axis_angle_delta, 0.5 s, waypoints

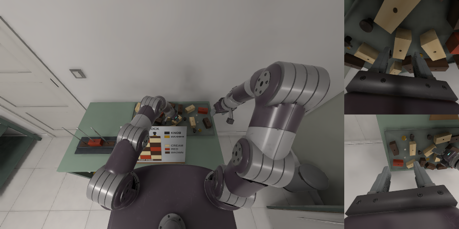R 446 -268 355, 29 5 -96, -16 99 0, 56. L 588 -24 90, 26 -27 -93, 70 71 -1, 56. Base. Head 0 54. Camera 16 -1 941, 58 0 -81, 0 -100 0

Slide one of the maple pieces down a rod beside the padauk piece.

right position: 0.0 0.0 0.0; gripper: 5.5
left position: -0.1 -0.2 -5.3; rotation: 0.11 0.11 -0.99 0.5
base: 0.0 0.0 0.0
head: 0.1 0.0
